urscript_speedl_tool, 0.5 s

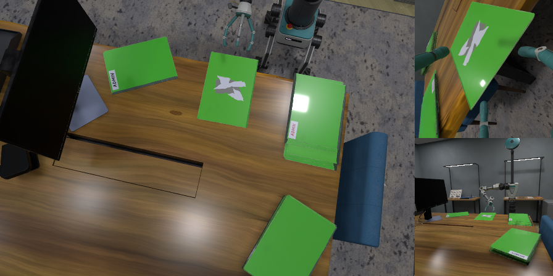R 156 1366 822, -18 43 -88, 9 90 43, 124, tips 0 -68 200, 59 34 199, -59 35 200. Base. Camera 1418, 1 97 25, 100 -1 0

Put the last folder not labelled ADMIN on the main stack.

speedl(in_tool([0.002, 0.053, 0.070, 0.23, -0.03, 0.00]), a=5)
rq_move(138)
set_thumb([0.000, 0.039, 0.000])
set_index([-0.035, -0.019, 0.000])
set_middle([0.032, -0.019, 0.000])
set_base([0.000, 0.000, 0.000])
